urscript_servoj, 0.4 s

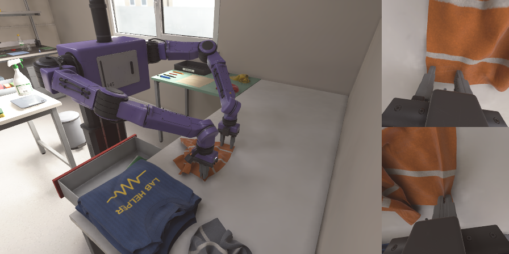R joints 81 -3 67 46 -59 -79 -22, 578 11 802, 1 0 -100, 100 7 1, 3. L joints 96 38 48 82 -61 -63 -26, 545 265 797, 0 1 -100, -99 -16 0, 40. Torso joints 778. Base. Camera 935 -549 1416, -52 69 -50, 79 61 0
servoj([1.4066, -0.0457, 1.1721, 0.8109, -1.0278, -1.3828, -0.3872]) # right
rq_move(248) # right
servoj([1.6839, 0.6604, 0.8322, 1.4276, -1.0604, -1.0952, -0.4541]) # left
rq_move(147) # left
set_torso([0.778])
set_base([0.000, 0.000, 0.0000])

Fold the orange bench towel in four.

servoj([1.4032, -0.0505, 1.1732, 0.7995, -1.0258, -1.3851, -0.3915]) # right
rq_move(254) # right
servoj([1.6644, 0.6518, 0.8334, 1.4065, -1.0552, -1.0781, -0.4603]) # left
set_base([0.000, 0.000, -0.0001])
